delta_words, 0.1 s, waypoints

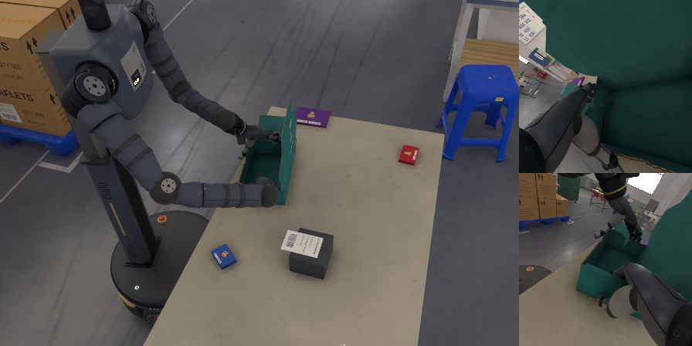R -95 1240 1111, -26 95 19, 18 -15 97, 4, tips 18 39 123, 21 58 124, 4 58 123, -13 58 121, -28 58 109. L -77 1206 1305, 5 100 1, -92 5 -38, 96, tips 13 31 110, 24 -135 104, 3 -129 110, -13 -122 112, -29 -118 91. Base. Camera 1264, -5 71 70, 100 7 0

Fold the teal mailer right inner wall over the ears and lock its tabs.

R left 2 down 22 tipleft 5 close 4t500518493i499491496m500498499r500498499l500499500 L right 1 down 12 away 1 ccw 1 tipleft 2t502498501i497512509m501502501r500500500l500500501
